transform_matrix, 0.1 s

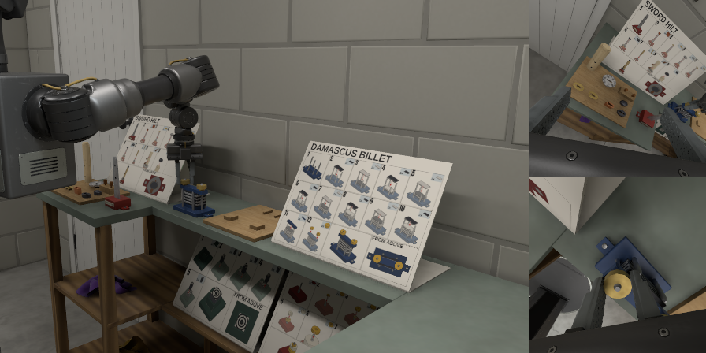R 583 -115 916, 0 0 -100, 74 -67 0, 31. L 351 427 1175, 73 -23 -64, 2 -93 36, 110. Base. Camera -618 -1226 1306, 81 54 -23, 56 -83 1
right matrix: 0.674 0.739 0.000 0.583 0.739 -0.674 0.000 -0.115 0.000 0.000 -1.000 0.916; gripper: 0.031
left matrix: 0.684 0.020 0.730 0.351 0.273 -0.934 -0.230 0.427 0.677 0.357 -0.644 1.175; gripper: 0.110
base: 0.000 0.000 0.000

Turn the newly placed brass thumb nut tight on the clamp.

right matrix: 0.645 0.764 0.000 0.583 0.764 -0.645 0.000 -0.116 0.000 0.000 -1.000 0.916; gripper: 0.046
left matrix: 0.684 0.020 0.730 0.351 0.273 -0.934 -0.230 0.426 0.677 0.356 -0.644 1.175
